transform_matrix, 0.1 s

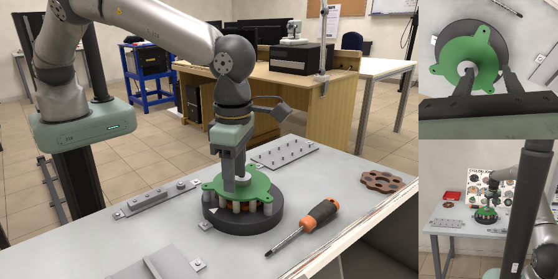R 693 182 99, 0 0 -100, 50 -87 0, 50. Base. Camera 1055 -118 389, -76 51 -40, 58 81 -6
matrix: 0.866 0.500 0.001 0.693 0.500 -0.866 0.001 0.182 0.001 0.000 -1.000 0.099; gripper: 0.050
base: 0.000 0.000 0.000

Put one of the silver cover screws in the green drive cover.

matrix: 0.866 0.500 0.001 0.693 0.500 -0.866 0.001 0.182 0.001 -0.001 -1.000 0.111
